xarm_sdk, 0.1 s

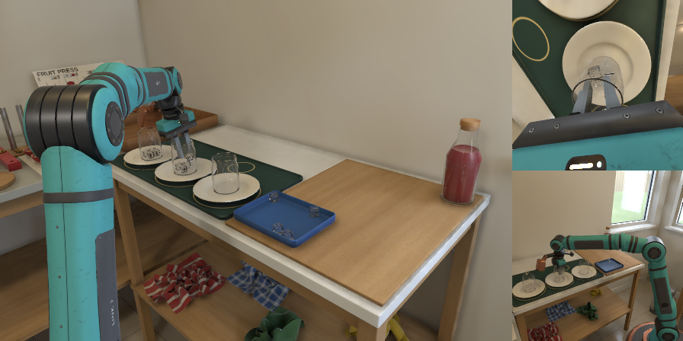R 700 434 78, 14 -5 -99, -98 13 -15, 21. Camera -60 -451 500, 72 57 -40, 61 -79 -4
arm.set_servo_cartesian([700.4, 434.2, 78.2, -171.4, -1.6, -97.9])
arm.set_gripper_position(165)

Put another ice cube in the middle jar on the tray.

arm.set_servo_cartesian([701.8, 434.8, 57.6, -173.5, 0.2, -97.4])
arm.set_gripper_position(138)
